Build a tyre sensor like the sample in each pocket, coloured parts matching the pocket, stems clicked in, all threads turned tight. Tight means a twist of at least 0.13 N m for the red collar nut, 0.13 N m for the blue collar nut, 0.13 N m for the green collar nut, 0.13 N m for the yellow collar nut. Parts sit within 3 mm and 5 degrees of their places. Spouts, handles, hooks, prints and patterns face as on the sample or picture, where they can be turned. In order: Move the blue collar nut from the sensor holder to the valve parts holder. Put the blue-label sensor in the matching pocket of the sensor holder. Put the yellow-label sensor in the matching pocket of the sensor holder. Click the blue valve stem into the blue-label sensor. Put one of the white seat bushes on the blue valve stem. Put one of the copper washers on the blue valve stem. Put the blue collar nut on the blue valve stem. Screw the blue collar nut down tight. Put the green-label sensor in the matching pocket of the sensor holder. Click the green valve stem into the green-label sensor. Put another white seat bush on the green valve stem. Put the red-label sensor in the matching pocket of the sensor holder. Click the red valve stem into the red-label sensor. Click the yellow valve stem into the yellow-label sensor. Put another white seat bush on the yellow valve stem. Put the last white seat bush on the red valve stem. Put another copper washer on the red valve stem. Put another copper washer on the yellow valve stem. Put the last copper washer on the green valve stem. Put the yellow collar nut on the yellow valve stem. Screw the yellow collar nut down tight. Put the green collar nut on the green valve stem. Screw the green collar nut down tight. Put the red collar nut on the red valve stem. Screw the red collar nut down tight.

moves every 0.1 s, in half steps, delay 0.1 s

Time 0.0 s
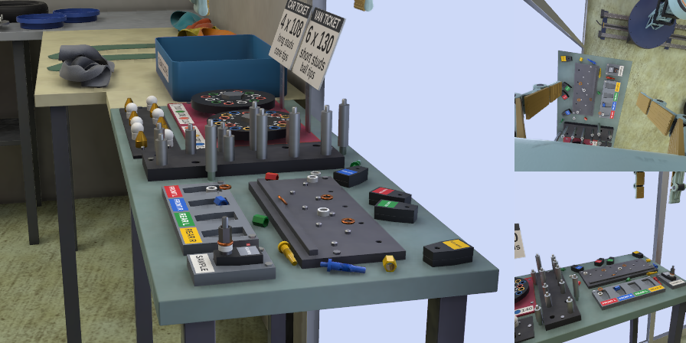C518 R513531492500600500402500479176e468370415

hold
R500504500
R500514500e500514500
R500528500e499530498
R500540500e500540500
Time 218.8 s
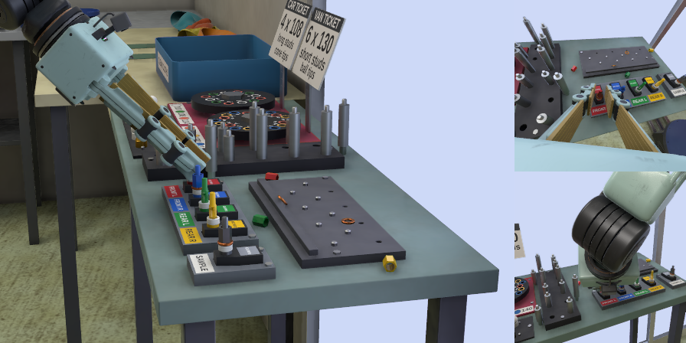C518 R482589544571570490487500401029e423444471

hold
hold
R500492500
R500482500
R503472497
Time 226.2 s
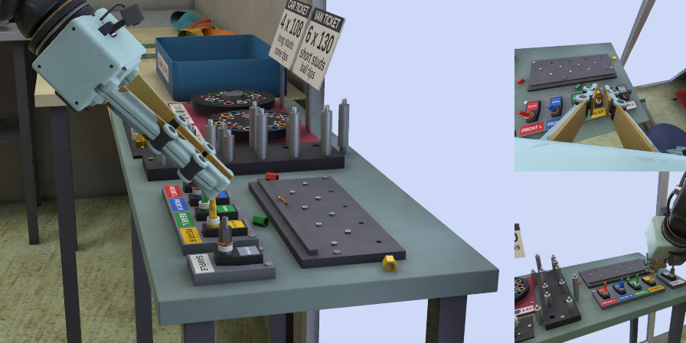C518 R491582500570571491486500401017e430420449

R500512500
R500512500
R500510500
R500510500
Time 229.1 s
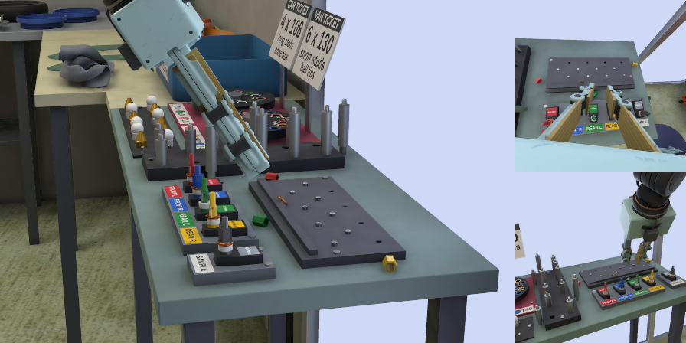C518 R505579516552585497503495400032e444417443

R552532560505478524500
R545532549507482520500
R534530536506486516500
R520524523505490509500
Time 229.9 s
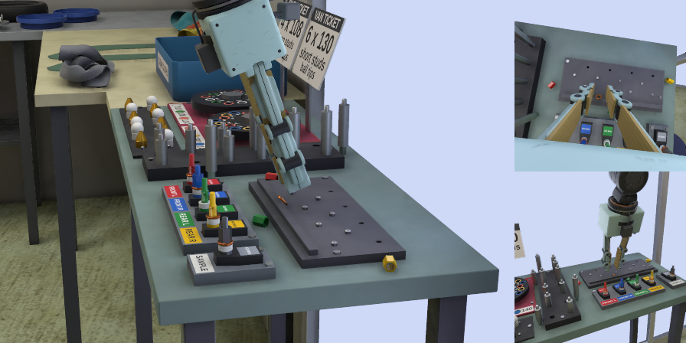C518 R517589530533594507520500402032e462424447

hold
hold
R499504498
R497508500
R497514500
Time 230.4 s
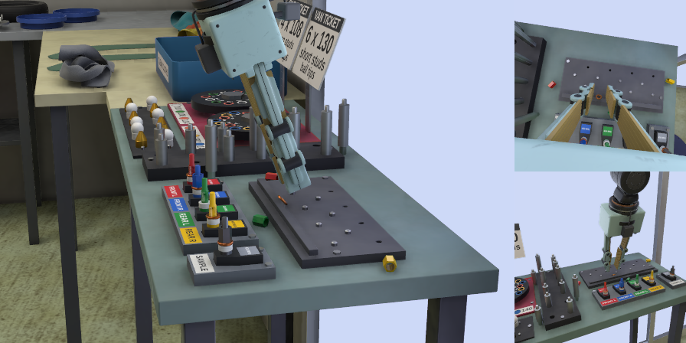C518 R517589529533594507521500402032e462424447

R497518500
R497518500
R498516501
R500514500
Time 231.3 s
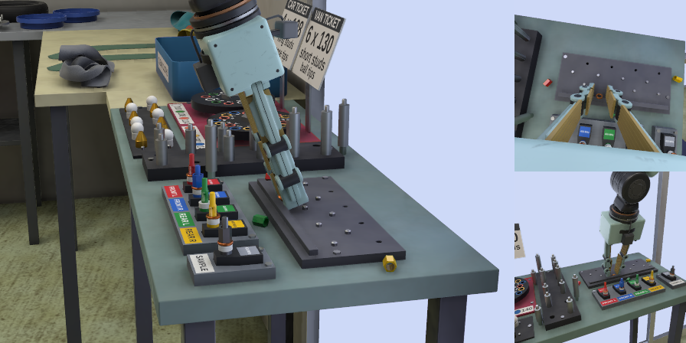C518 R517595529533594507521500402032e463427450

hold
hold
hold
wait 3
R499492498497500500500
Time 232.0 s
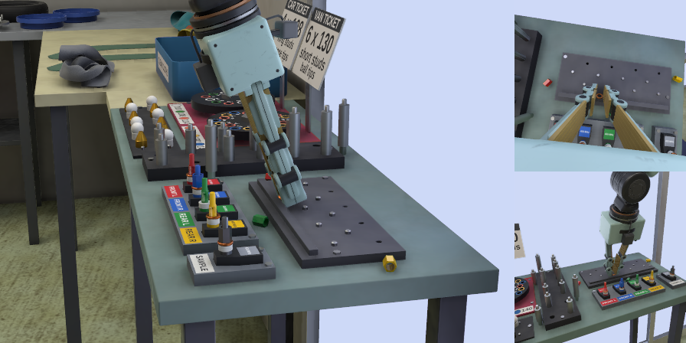C518 R517595529534594507521500402017e463427450

R495482497496502498500
R485466495492508494500
R477456491485512489500
R464450486480516480500
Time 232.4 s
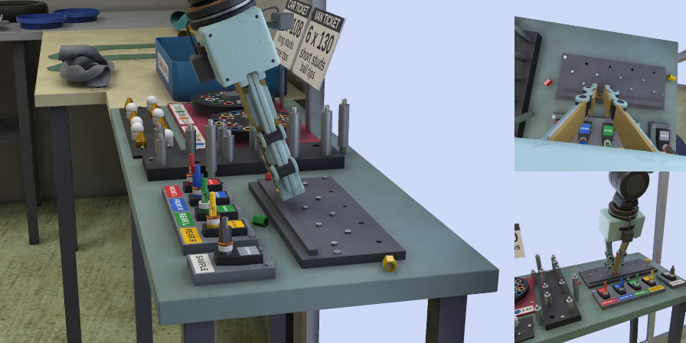C518 R514589528536593502517495402017e458425450

R455448481478520471500
R446456478480522462500
R446466478483520453500
R444482475491516447500
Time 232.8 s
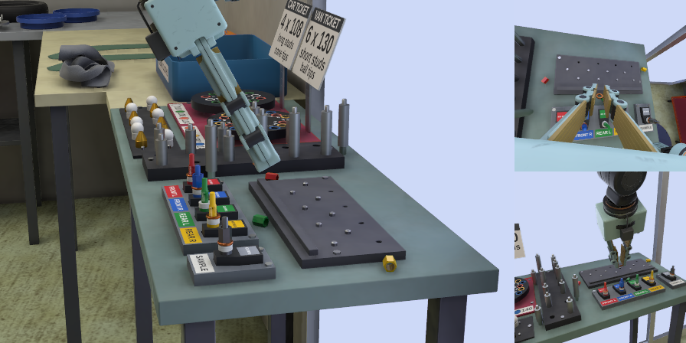C518 R506580525551585486503482402017e447426454

R442494473500512442500
R444504472507508441500
R445510473511502443500
R456512477513498451500
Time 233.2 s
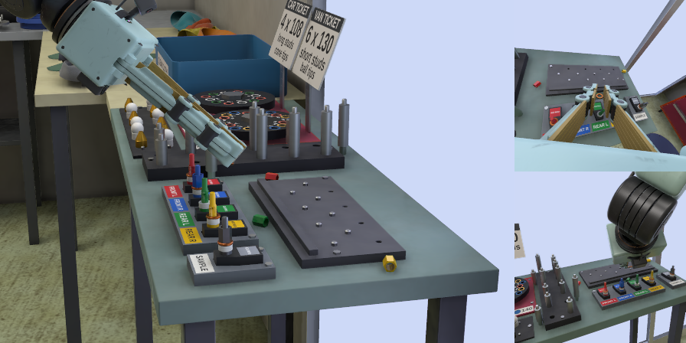C518 R492578518581555481486487402017e422437466

R467514483513498463500
R481514490509498477500
R490510495
R497504497500502497500
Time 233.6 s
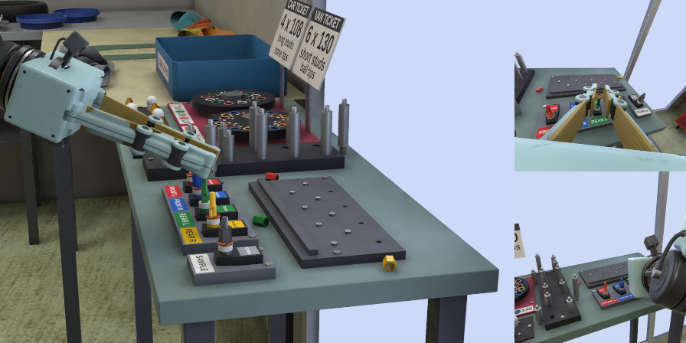C518 R486581515592536488487500401017e413445472

hold
hold
hold
hold
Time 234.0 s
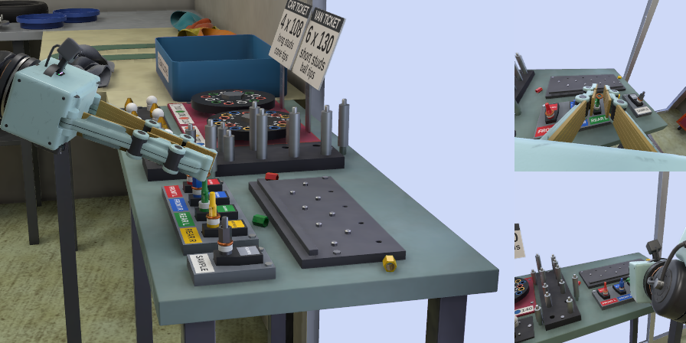C518 R486581515592536487486500401017e413446473

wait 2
R501504502
R501508502
R501512502
R500512500
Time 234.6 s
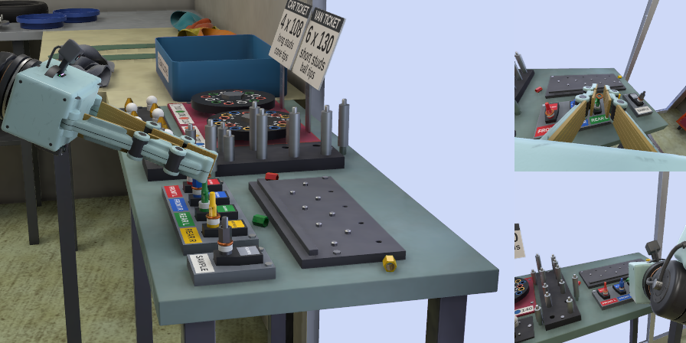C518 R486583515592536486486500401017e413447474

R500510500
R500508500501498502500
R500510500
R502510499
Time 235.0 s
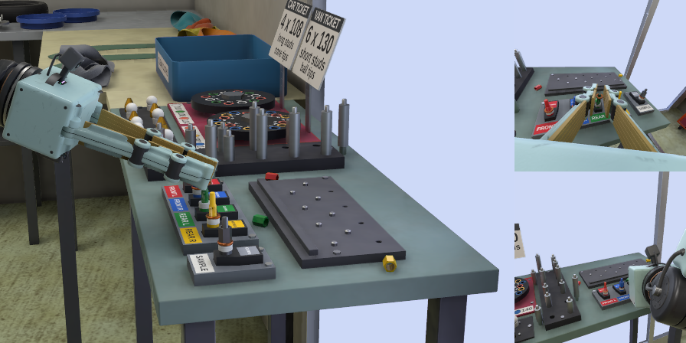C518 R486585515592536487486500401017e413448474

R500512500
R500510500
R500512500
R500512500
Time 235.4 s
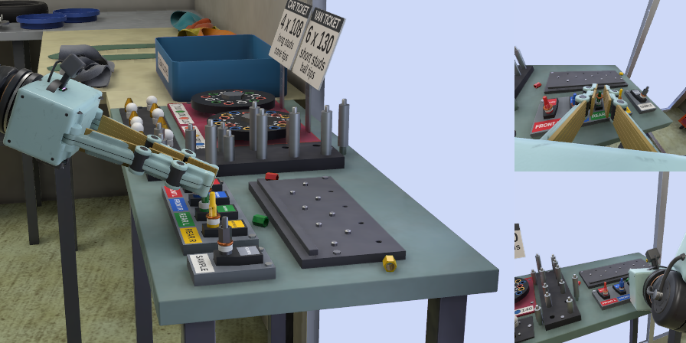C518 R486587515592536487486500401017e413450476

R500512500
R500510500
R500510500
R500510500
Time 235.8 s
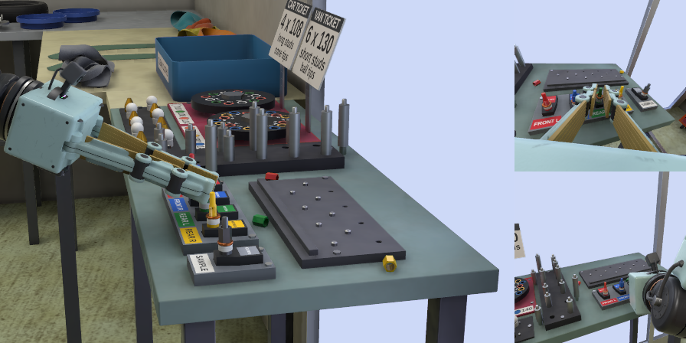C518 R486590515592536487486500401017e413452477

hold
R500502500500500500512
hold
hold
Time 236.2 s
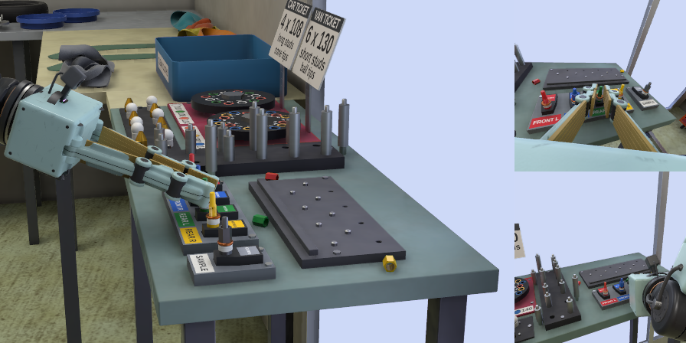C518 R486591515592536487486500401018e413453477

hold
hold
hold
R500492500
R500484500
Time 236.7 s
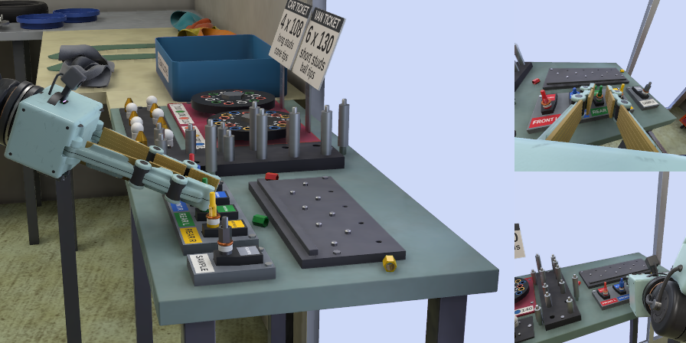C518 R486591515592536487486500401029e413453477

R499472498
R500466500
R505464496501504502500
R513470494504510505500
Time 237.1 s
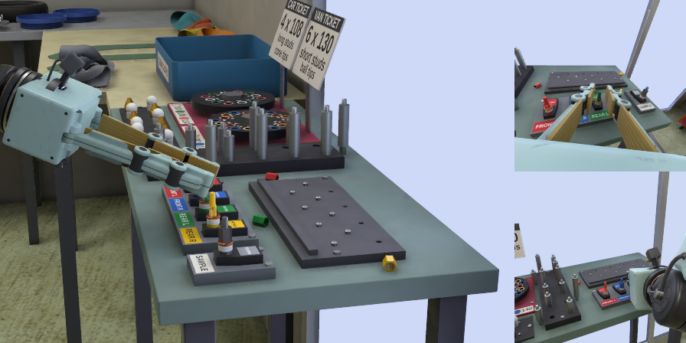C518 R486585515592536488487500401029e413448474

R531480484509520511500
R549492474514532517500
R569498461521546521500
R584504456524556524500
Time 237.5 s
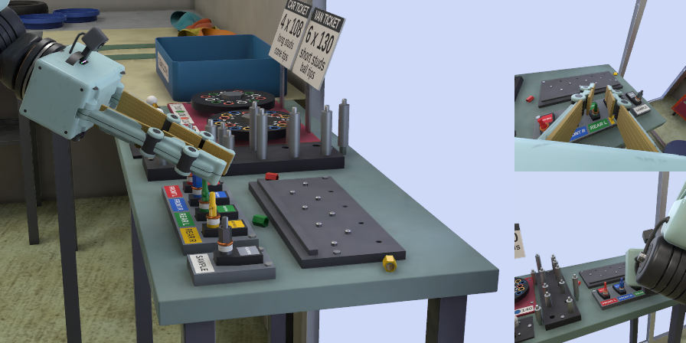C518 R494581510585547474468507406029e427440469

R588510452521560524500
R584512454518560521500
R583516455516560518500
R584518454510562515500
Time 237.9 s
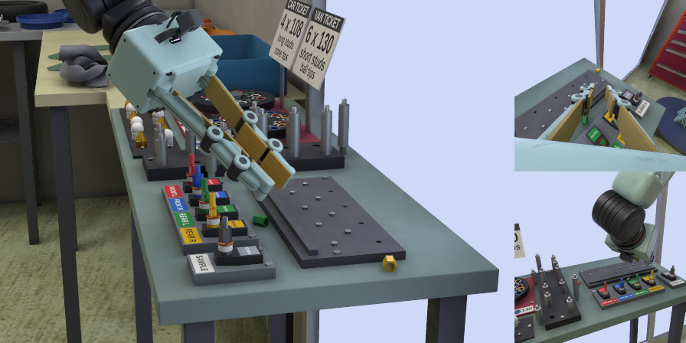C518 R511582501561563452432511427029e446439466

R587520454509562513500
R587522451505562512500
R587522451501562510500
R578526456497556508500
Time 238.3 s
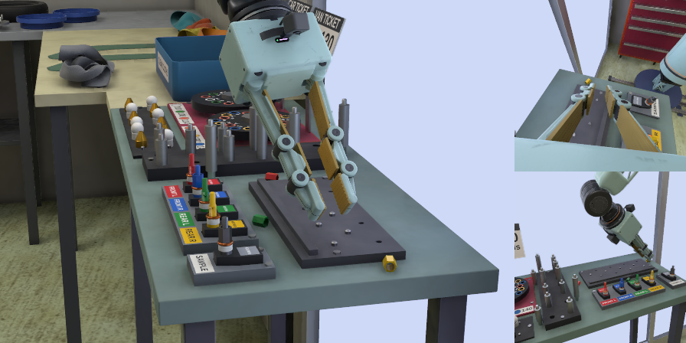C518 R529586491526572436405506468029e475446464

R565522459495546507500
R545518472495532504500
R524512485497518500500
R509506495
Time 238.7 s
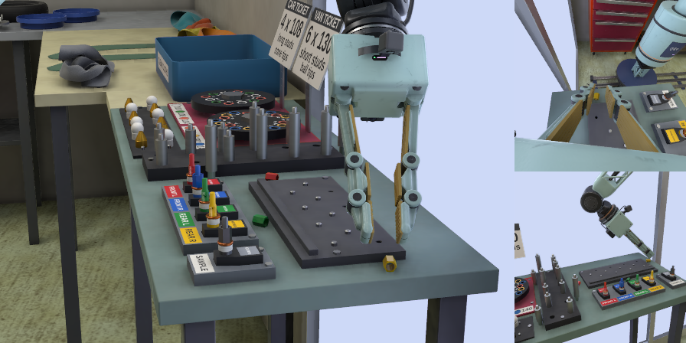C518 R544591483496571430400499505029e498459461

R503502497499500498500
R500500500
hold
hold
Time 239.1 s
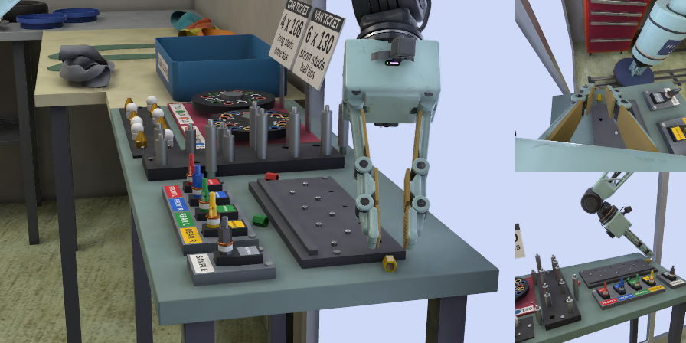C518 R545592482494571430400499508029e500461461

hold
R499504498499498498500
R499508498499496498500
R499512498
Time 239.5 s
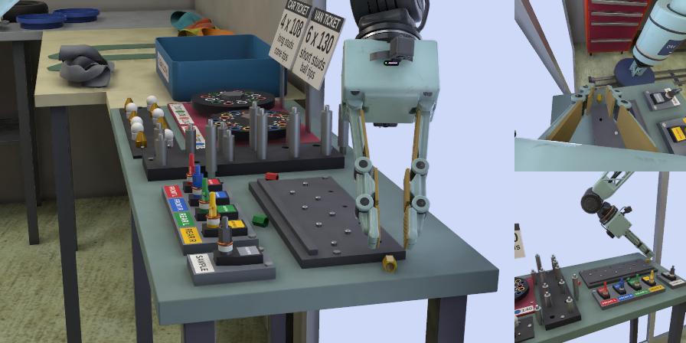C518 R545592482495571429400500507029e500461462

R499516498500496500500
R499520498
R499518498
R500514500
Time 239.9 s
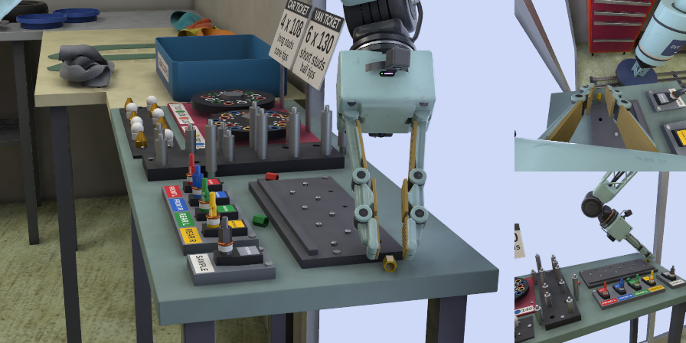C518 R545596481497570429400500505029e500463463

R498510501
hold
R500502500
R500500500500500500481
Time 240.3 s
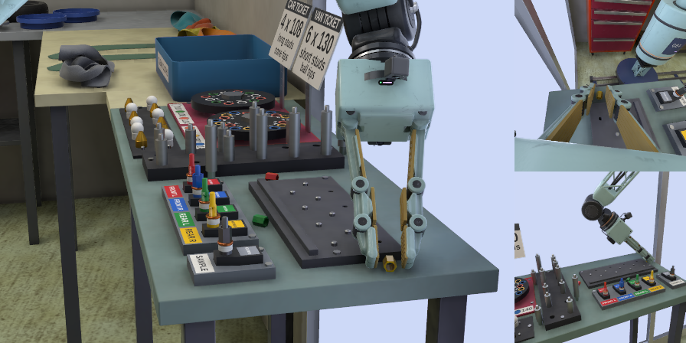C518 R545598482497570429400500505029e500463464

hold
R500500500
hold
hold
hold
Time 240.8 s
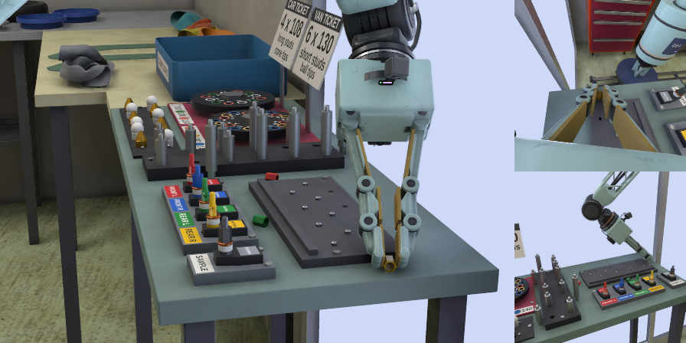C518 R545598482497570429400500505015e500463464

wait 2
R497492500501500502500
R489482499504496507500
R470466499507492520500
R450452501512486532500
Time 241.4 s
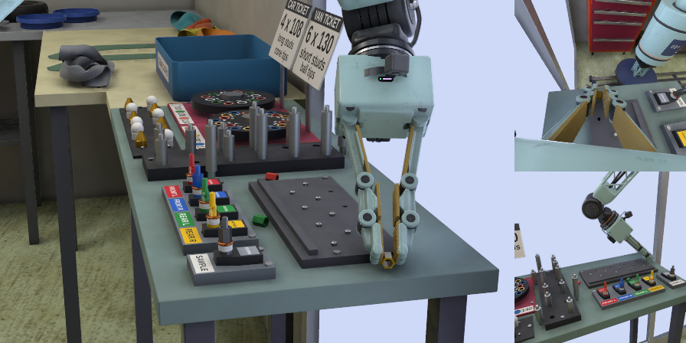C518 R543595481495571430400496502014e498459461

R429442501519478547500
R412440502524472558500
R406444505531468566500
R409454508536466566500
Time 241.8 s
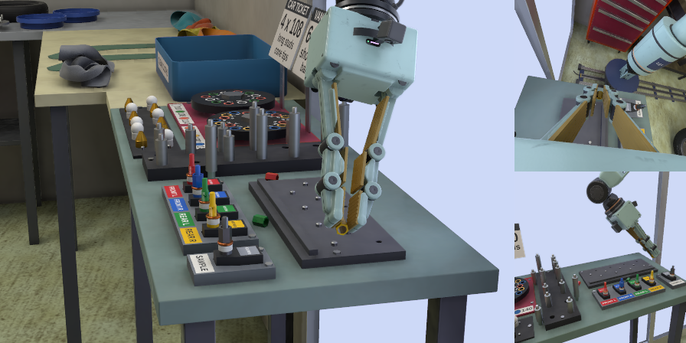C518 R529584482485577438407468483014e494447455

R420468511539466564500
R429484516542468561500
R442496521544468557500
R452502523547468552500
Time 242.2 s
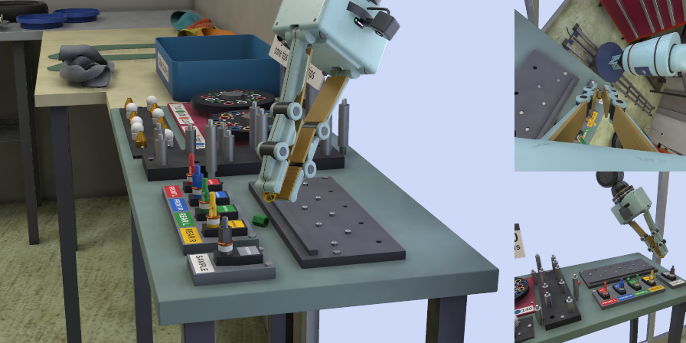C518 R509577485461580455444441442014e492435445

R460506530552468548500
R468508533555468545500
R478508535558468540500
R483508538560470535500
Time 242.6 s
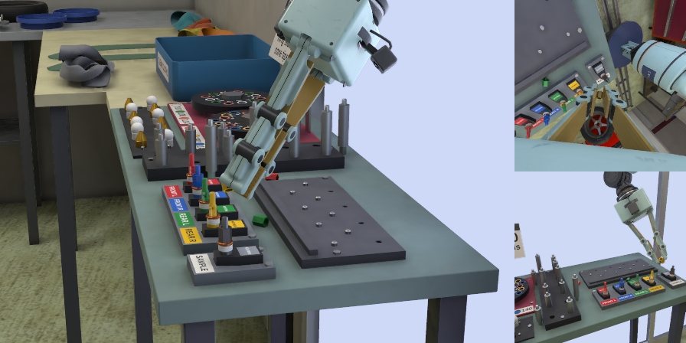C518 R501579491444578473482456412014e497435441

R487506537556474531500
R492508533549478523500
R495510525537484515500
R499512514522492510500
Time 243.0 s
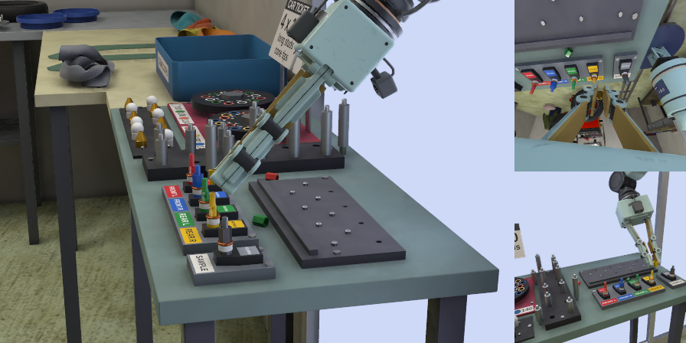C518 R498580499432573489508492401014e502438440

R501514507511498506500
R500510503504500502500
R500506500
hold
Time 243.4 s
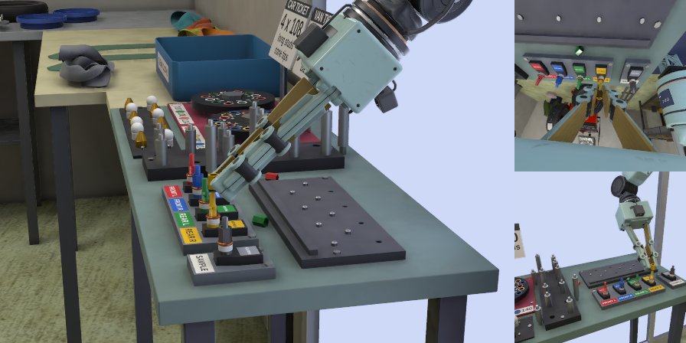C518 R498583500430571493510500401014e504440441

R500500500
hold
hold
hold
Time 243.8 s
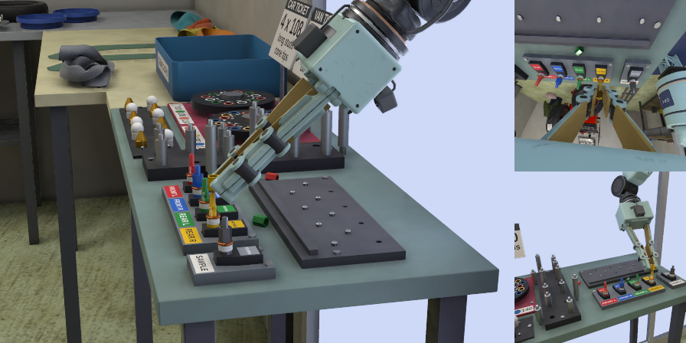C518 R498583500430571493510500401014e504440441

hold
R498502501
R497504503
R498508501
R500510500
R500510500501500502500
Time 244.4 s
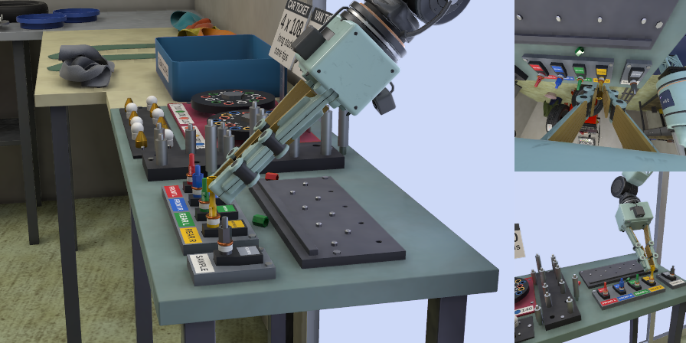C518 R497584500430571493510499401014e504441441

R500510500
R500510500
R500512500
R500512500
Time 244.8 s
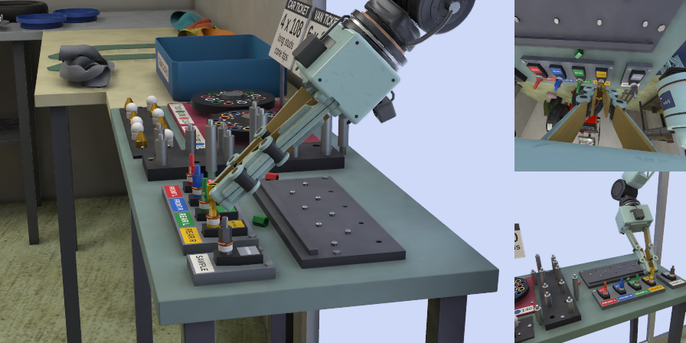C518 R497586501430571493510500401014e505442442

R500510500
R500510500
R500510500
R500510500
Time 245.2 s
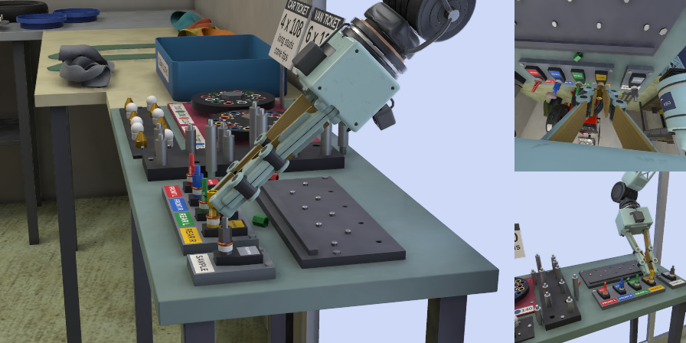C518 R497588501430571493510500401014e506443443

R500510500
R500510500
R500508500
hold
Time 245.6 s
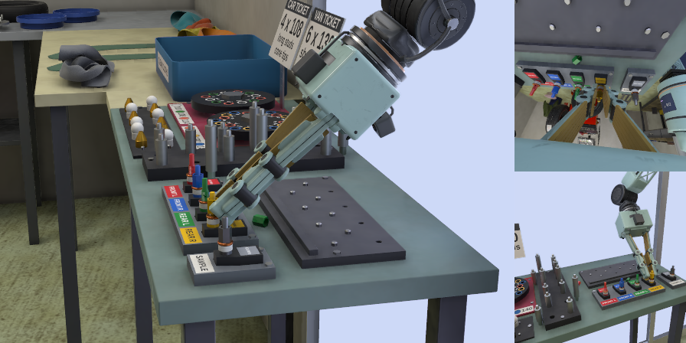C518 R497591501430571493510500401014e507445444

hold
R500500500500500500500
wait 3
R500500500500500500512
hold
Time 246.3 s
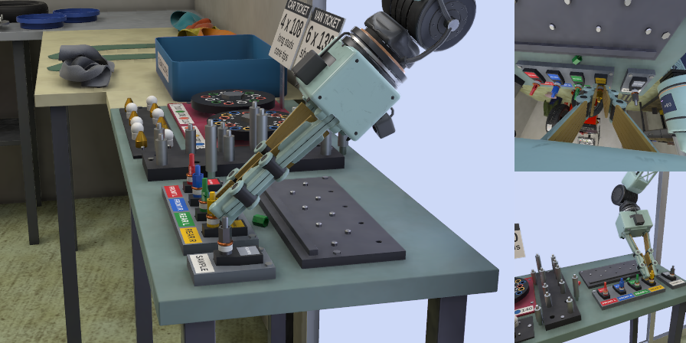C518 R497591501429571493510501401014e507444444

hold
hold
R500500500499500498500
R500496500499498496500
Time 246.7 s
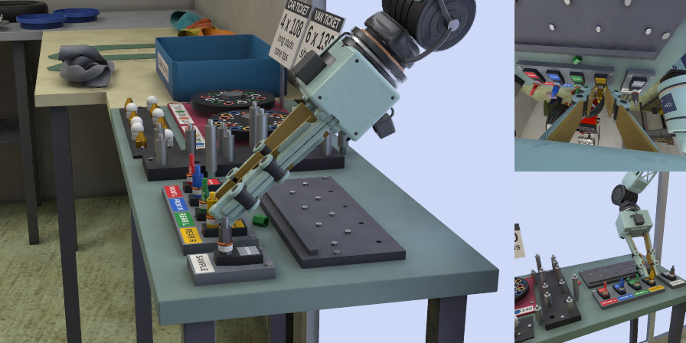C518 R497591500430571493510501401027e506444444

R498488501499496490500
R496478501502488477500
R490474501503480463496
R486476502508470448500
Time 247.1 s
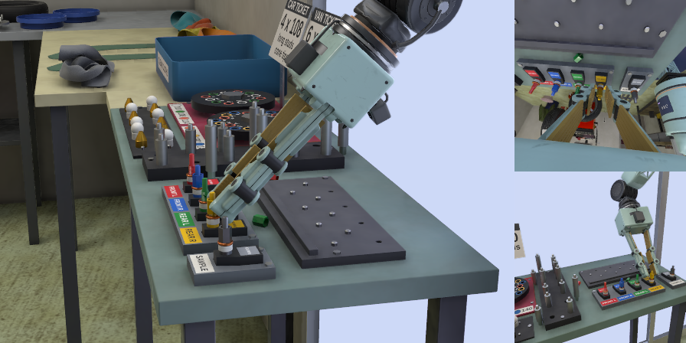C518 R497588501439578490516500401026e497436442

R484482500514462440500
R483490499520458438500
R485500497526458441500
R487504498524462455500
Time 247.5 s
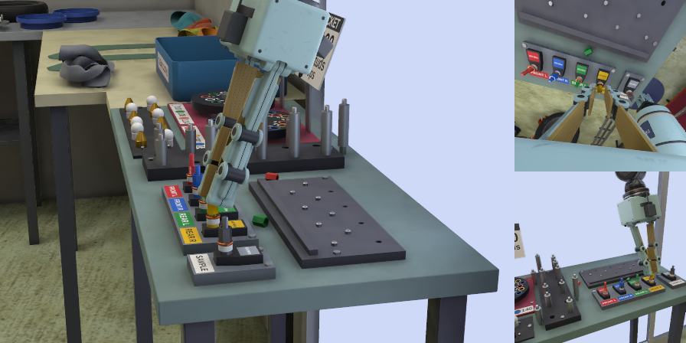C518 R493585500479597489543499410023e471417435

R493506498521472469500
R497508500511484482500
R496506498503492492500
hold
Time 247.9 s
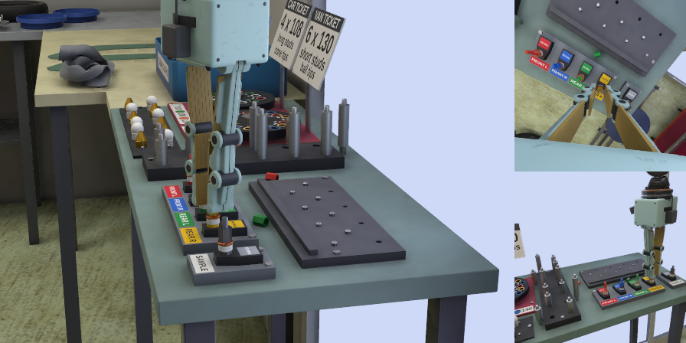C518 R492587500499600500558500419023e463411431

R500500500500500500487
R500500500
hold
hold
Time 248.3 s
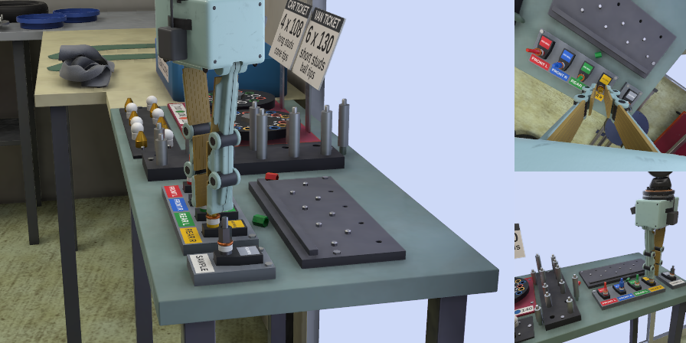C518 R492587500500600500559500419016e463411431

hold
hold
R500500500500534500500
R500502500500568500500
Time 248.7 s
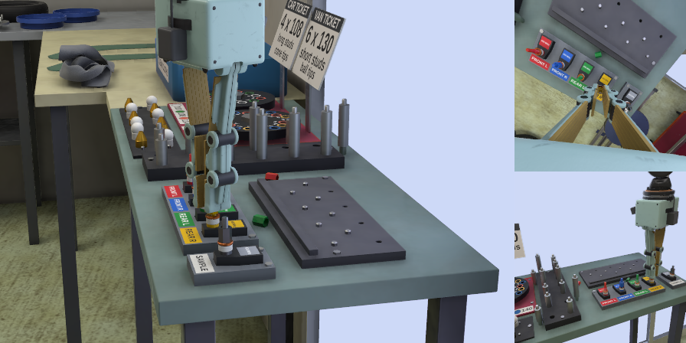C518 R492587500500600500550500413013e463411431

R502502499500578500500
R502502499500578500500
R500502500500580500500
R500502500500578500500
